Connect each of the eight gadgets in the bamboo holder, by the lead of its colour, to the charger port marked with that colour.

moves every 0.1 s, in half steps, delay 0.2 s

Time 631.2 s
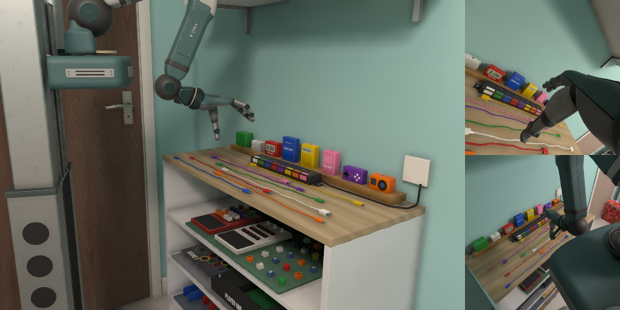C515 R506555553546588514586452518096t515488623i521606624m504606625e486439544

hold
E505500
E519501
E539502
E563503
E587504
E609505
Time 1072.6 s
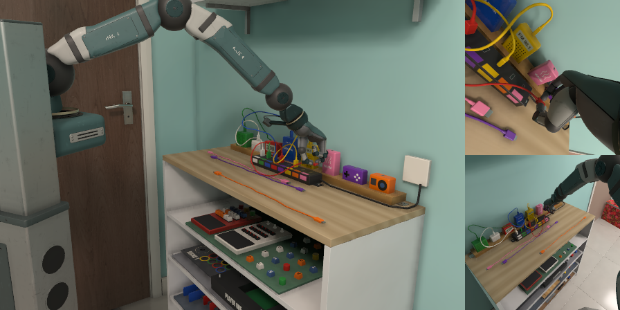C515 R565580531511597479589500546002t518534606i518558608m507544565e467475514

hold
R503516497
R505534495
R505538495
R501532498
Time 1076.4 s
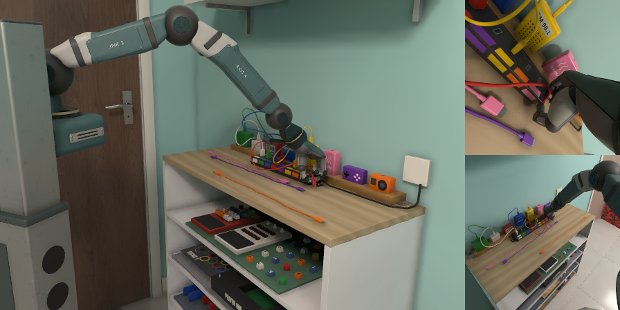C515 R566594531511597479589500546002t517534607i518557608m507544568e471484514

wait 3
R500500500t502505498i501495498
Rt502508496i501493496m500500499
R501498498t502509495i502491495m500500498
R501494496t502510495m500500497
R502484494m500500497
R502474494t501508496i501492496
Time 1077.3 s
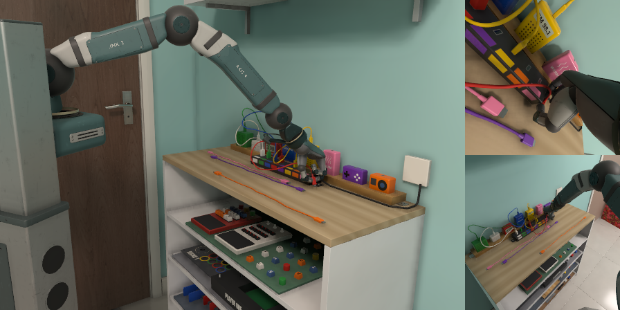C515 R566594531511597479589500546002t517534607i519557608m507544566e471484514

R501464496t501505498i500495498m500501498
R502460501t501504498i500496498
R498460514498496499500
R496464528499494498500
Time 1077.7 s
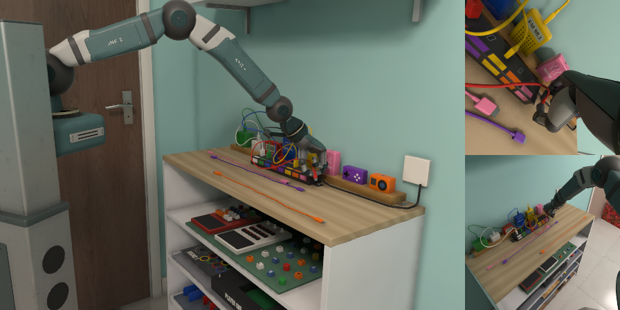C515 R566587530511597479589500546002t518534607i518557608m507545563e469479514

R495482540499492496500
R495498546498490493500
R495508548498488493500
R496508545497490495500
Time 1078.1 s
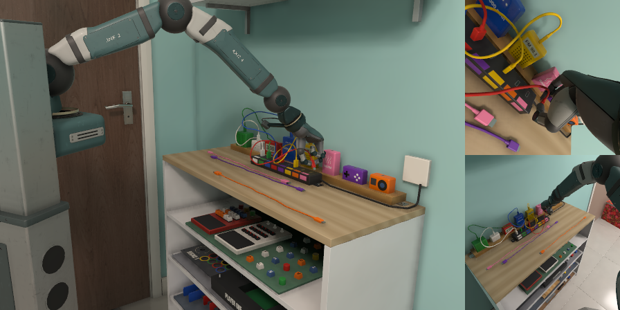C515 R565582538516596478586498551003t518534607i518557608m507545563e467476517

R496504528499494498500
R499500512501498498500
hold
hold
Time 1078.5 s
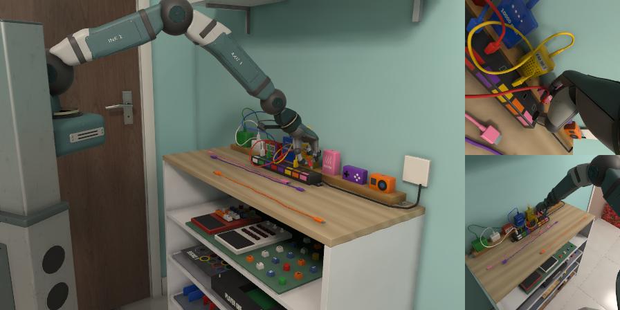C515 R565583544519596478583496556003t518534607i518557608m507545563e467477520

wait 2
R500510500498498501500m500499501
R502520501i501497498m500499502
R502520501498498501500t501503498
R500514500t500503499m500500502
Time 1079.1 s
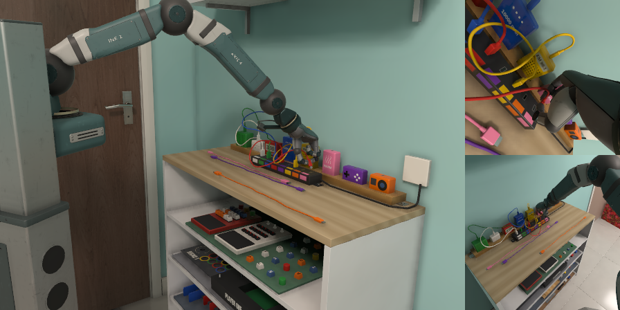C515 R565585544519596478583497556002t518534607i518557608m507545563e467479520

R500506500i500497499m500500502
R501502498m500500502
R503500497
R504500495m500500502
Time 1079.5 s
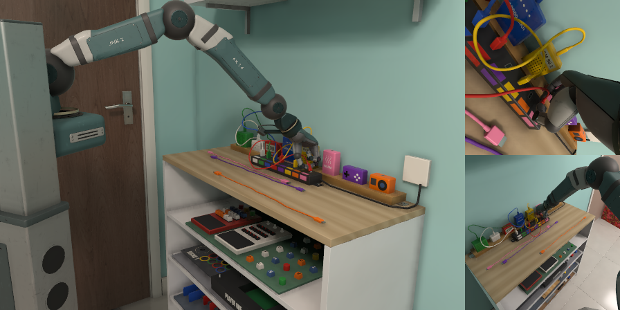C515 R565587544519596477582497557002t518534607i519557608m507544566e468480520

R504498495t501503499
R502498494499500498500
R502498492
R504498495
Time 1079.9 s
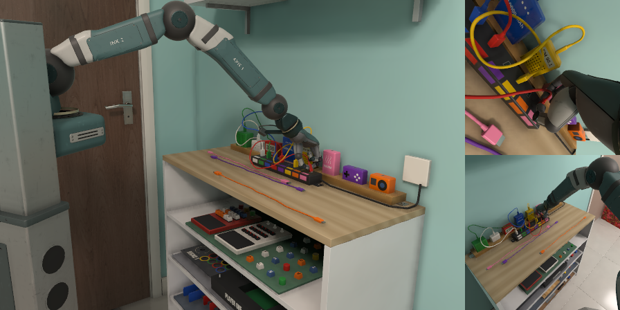C515 R566587543519595477582497557002t518534607i518557608m507544568e468480519

R503498497
hold
hold
hold
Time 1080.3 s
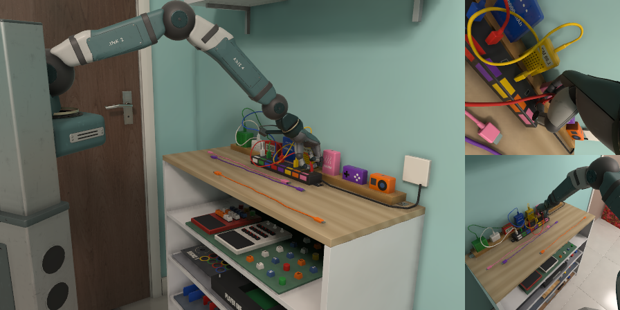C515 R566587542520595477582497557002t518534607i518557608m507544568e468480519

hold
Rt500506497i501495497
Rt501510495i502491495m500500499
Rt501513493i502489493m500500498
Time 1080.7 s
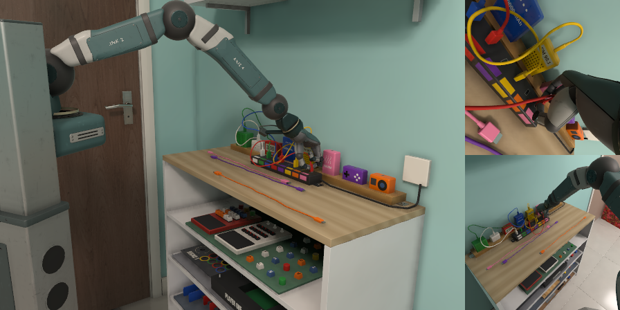C515 R566587542520595477582497557002t518534607i518557608m507544568e468480519

Rm500500497
R500498500m500500497
R499496502m500500497
R499490502m500501498
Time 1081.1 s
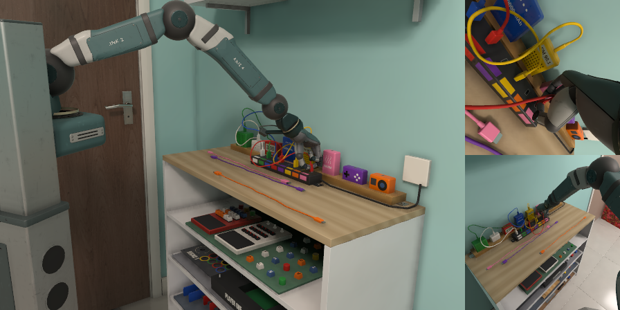C515 R566587542520595477582497557002t518534607i518557608m507544565e468480519

R499484502
R500480500
R498480499
R498488499
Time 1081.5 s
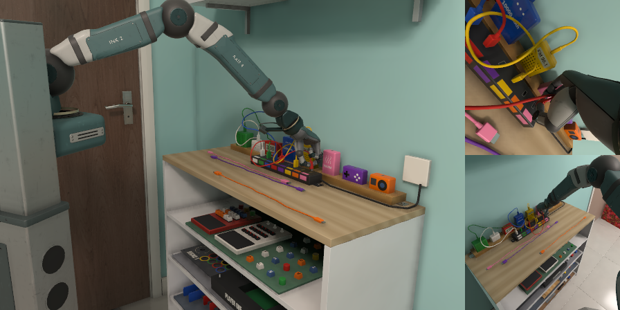C515 R566584542520595477582497557002t518534607i518557608m507545563e467478519

hold
hold
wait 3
R490466491502504499500
R478434483507508498500
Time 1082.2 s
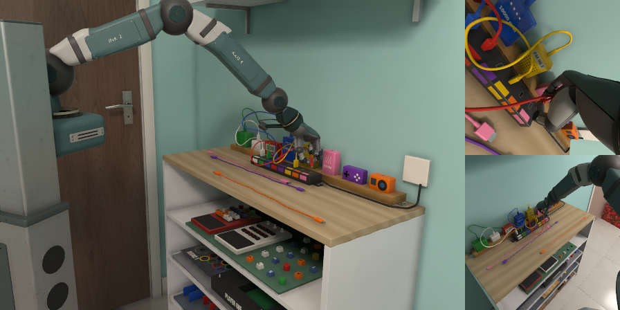C515 R566582542520595477582497557002t518534607i518557608m507545563e467477519

R459420482509510496500t501514493i503487493
R442424484509510496500t501512494i502488494
R427428488509508496500t501514493i503487493
R416432497510506494500t501516491i503485491
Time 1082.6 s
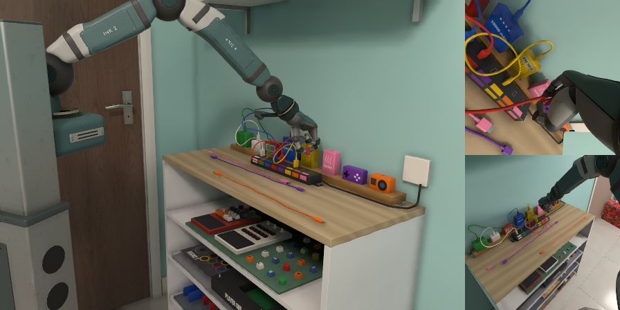C515 R560569540521596480585492552002t518534607i518557608m507545563e458462516

R412440519510502494500t502519489i504483489
R414450540511498497500t502521487i504481487
R422462563511494497500t503523485i505479484
R430470578511492497500t503525483i505478482
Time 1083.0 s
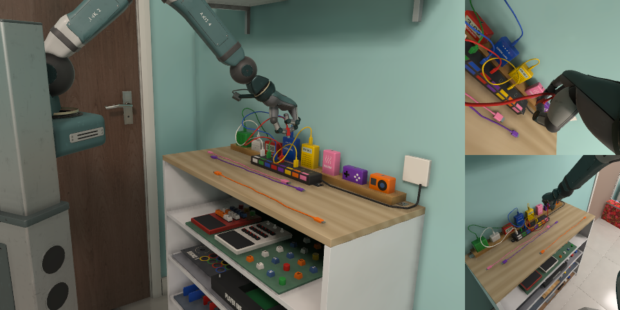C515 R542555541525596487586484548002t518534607i518557608m507545563e443446515

R436474588511490499500
R441476592511488499500
R452480599513488497500
R467484605513488497500
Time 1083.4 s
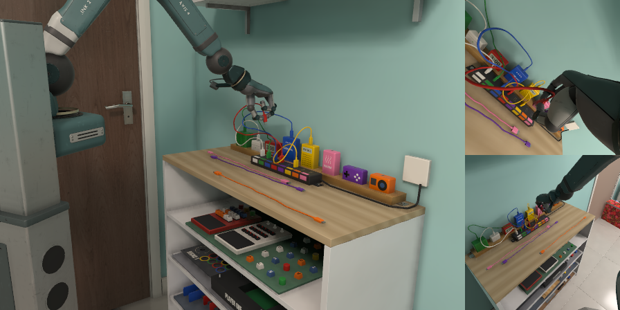C515 R528549558527596497582478552002t518534607i519557608m507545563e433440519

R488488609513488499500
R505494609513490499500
R524500600513494499500
R540504586513498499500
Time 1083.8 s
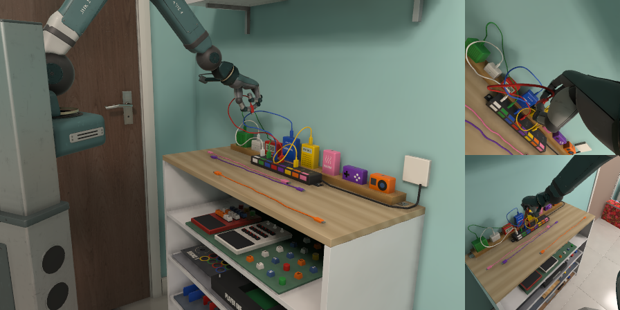C515 R523545580529595508577472557002t518535607i519557608m507545563e433442526

R554506567513502499500
R563508551511504499500
R567508542511506499500
R565510537509506498500
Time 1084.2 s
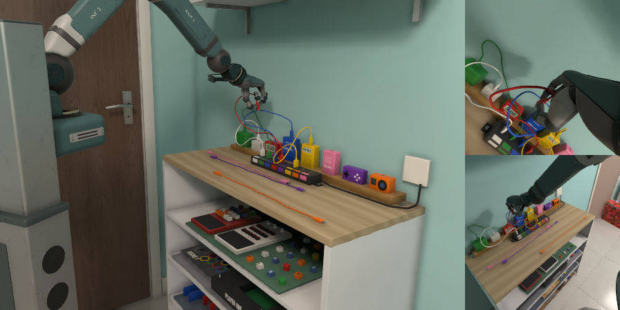C515 R532546597529594516577467555002t518535607i519557608m507545563e441451533

R542506522
R515502504502502499500
Rt503523484i505479484m500500499
Rt502520487i504482487m500500498
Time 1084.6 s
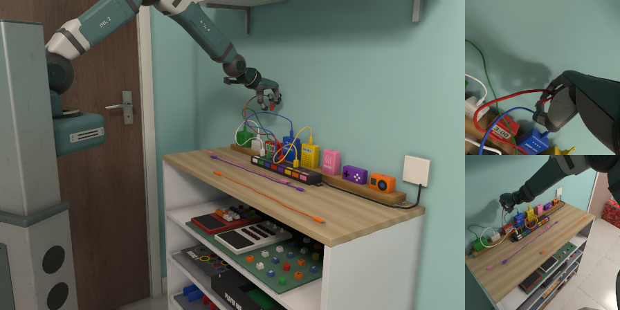C515 R543548604530594519579465551002t518535607i519557608m507545563e446458536

Rt501516490i503485490
Rt501513493i503487493
hold
Rm500500501
